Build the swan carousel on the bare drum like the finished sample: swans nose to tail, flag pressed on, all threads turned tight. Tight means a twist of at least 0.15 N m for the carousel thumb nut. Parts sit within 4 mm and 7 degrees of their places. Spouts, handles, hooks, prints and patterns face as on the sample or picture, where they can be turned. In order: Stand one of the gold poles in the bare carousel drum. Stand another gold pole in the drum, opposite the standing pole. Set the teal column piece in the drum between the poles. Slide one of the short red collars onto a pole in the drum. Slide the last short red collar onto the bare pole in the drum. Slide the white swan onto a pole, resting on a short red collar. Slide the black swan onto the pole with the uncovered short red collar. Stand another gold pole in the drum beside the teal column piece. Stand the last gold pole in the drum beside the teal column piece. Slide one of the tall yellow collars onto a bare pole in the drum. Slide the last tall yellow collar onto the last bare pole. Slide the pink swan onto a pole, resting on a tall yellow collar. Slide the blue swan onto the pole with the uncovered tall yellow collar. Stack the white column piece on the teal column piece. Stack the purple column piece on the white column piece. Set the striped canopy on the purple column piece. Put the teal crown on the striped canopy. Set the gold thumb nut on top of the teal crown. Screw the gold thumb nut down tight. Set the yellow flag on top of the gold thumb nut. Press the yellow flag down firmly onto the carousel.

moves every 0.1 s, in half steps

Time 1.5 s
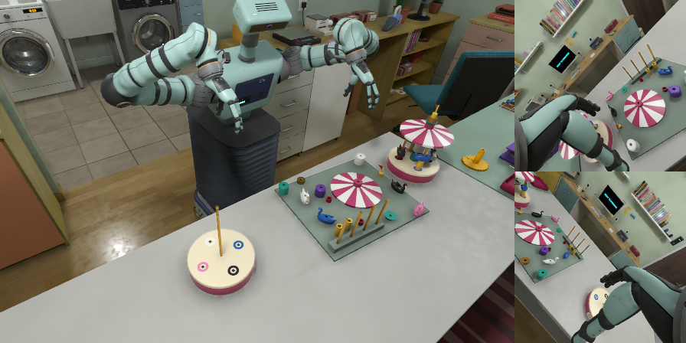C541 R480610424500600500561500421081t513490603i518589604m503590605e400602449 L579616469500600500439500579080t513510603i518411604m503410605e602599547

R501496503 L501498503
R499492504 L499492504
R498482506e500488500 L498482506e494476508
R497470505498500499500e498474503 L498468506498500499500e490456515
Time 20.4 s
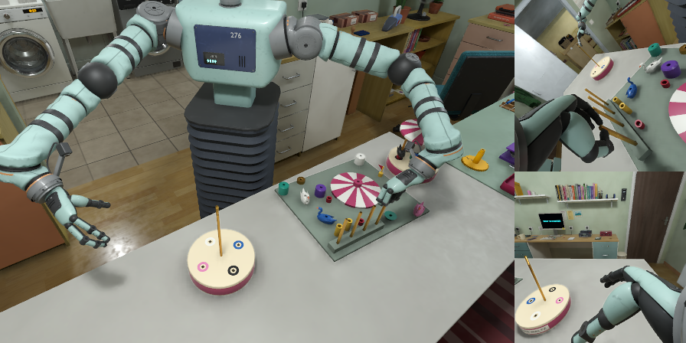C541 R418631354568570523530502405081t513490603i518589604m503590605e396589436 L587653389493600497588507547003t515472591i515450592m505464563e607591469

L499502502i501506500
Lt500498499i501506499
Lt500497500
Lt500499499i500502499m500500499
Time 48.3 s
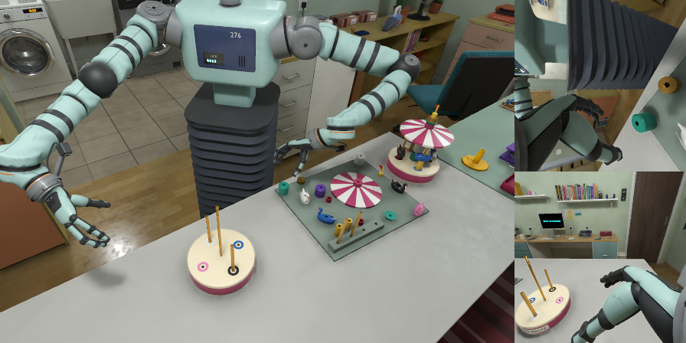C541 R418631354568570522530502405081t513490603i518589604m503590605e396589435 L522655427456581461566500425056t513494605i520425606m506425605e607593470

L499554502500516500500t500494500i500504500m500505500
L498538503i500503500m500505500
L499520504t500498500i500500499m500501500
Lt500495500i500503500m500503500
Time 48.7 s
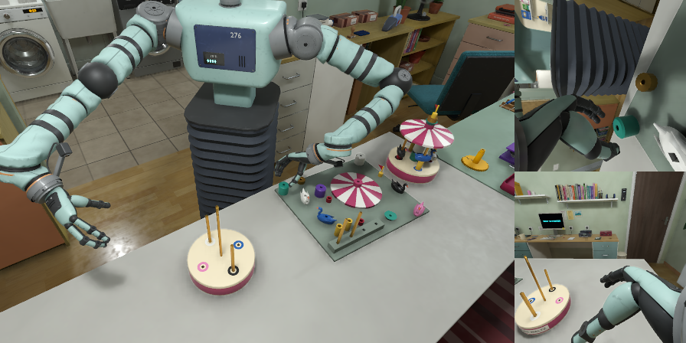C541 R418631353567570523530502405081t513490603i518589604m503590605e396589435 L522664427453581464561500421044t513489605i520431606m506432605e604601469

Lt500501500i500499500m500501500
Lt500495499i500502500m500503499
Lt500501500m499500500
Lm500499500
L500496500m500499500
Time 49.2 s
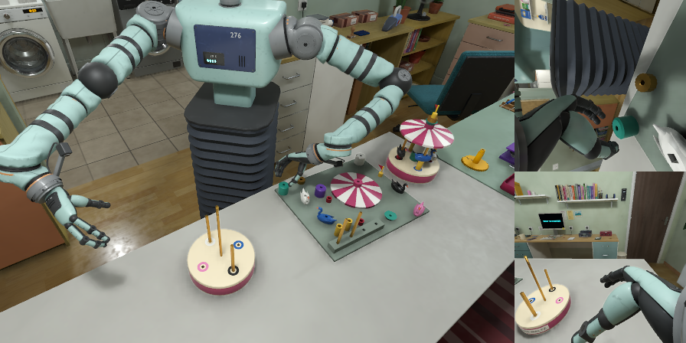C541 R418631354568570523530502405081t513490603i518589604m503590605e396589435 L522664427453581464561500421041t513487605i520433605m505433605e604601469

hold
Lt500501500
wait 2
L497504501
L497510501
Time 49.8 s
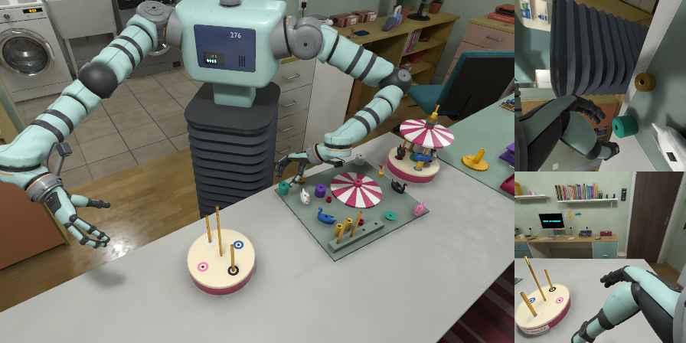C541 R418631354568570523530502405081t513490603i518589604m503590605e396589435 L522665427453581464561500421042t513488605i520433605m505433605e604602469

L499518502
L499526502t500497500i500503500m500502500
L498524503t500495500i500505500m500504500
L498518503t500495500
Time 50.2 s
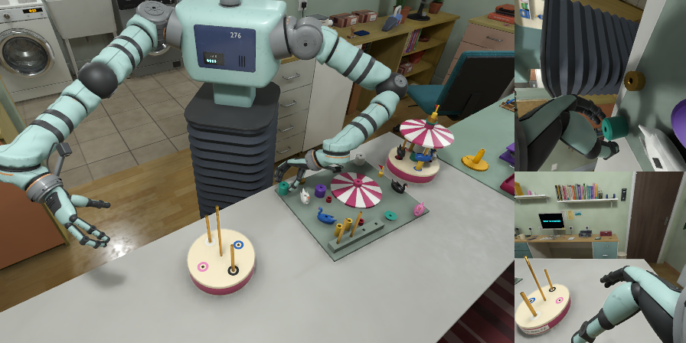C541 R418631354568570523530502405081t513490603i518589604m503590605e396589435 L522670426453581464561500421038t513486605i520435605m505435605e602606469

L499510502t500495500i500505500m500504500
Lt500496500i500505500m500504500
Lt500496500i500505500m500504500
Lt500501500i500499500m500504501
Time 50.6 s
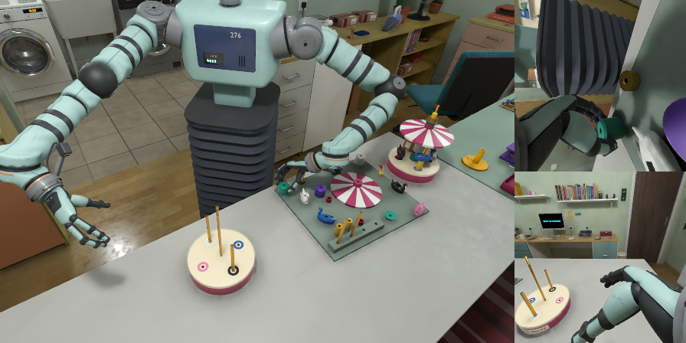C541 R418631354568570523530502405081t513490603i518589604m503590605e396589435 L522672426453581464561500421030t513483605i520440606m505440605e602607470

Li500499500m500504501
Lm500505500
Lt500497500i500501500m500501500
Lt500492499i500504500m500501499
